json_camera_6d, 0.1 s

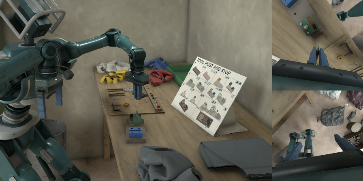R -292 62 1234, 0 95 32, -25 31 -92, 110. L 7 30 1740, -1 94 33, -70 -24 67, 11. Base. Camera 1519, 0 -95 -32
{"right": {"position": [-0.292, 0.062, 1.234], "rotation": [0.968, 0.085, -0.236, -0.250, 0.313, -0.916], "gripper": 0.110}, "left": {"position": [0.007, 0.030, 1.740], "rotation": [-0.712, 0.228, -0.664, -0.702, -0.239, 0.671], "gripper": 0.011}, "base": [0.000, 0.000, 0.000]}

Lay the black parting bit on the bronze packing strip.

{"right": {"position": [-0.292, 0.062, 1.234], "rotation": [0.968, 0.085, -0.235, -0.250, 0.314, -0.916], "gripper": 0.110}, "left": {"position": [0.003, 0.048, 1.687], "rotation": [-0.437, 0.293, -0.850, -0.899, -0.150, 0.410], "gripper": 0.000}, "base": [0.000, 0.000, 0.000]}
